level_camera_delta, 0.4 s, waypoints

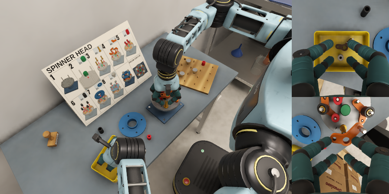R 46 569 380, 0 100 -3, 100 0 5, 34, tips 19 -23 131, 19 27 131, -19 15 129, -19 -14 129. L -160 645 198, -43 87 24, 48 0 88, 24, tips 18 20 131, 19 -20 131, -19 -20 131, -19 20 131. Base. Camera 739, -4 82 56, 100 5 0

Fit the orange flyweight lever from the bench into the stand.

R500515499505491500485t500505499i500492498m500502500r500498500 L500500500500500500499t500500500i500500500m500500500r500500500 B500500500
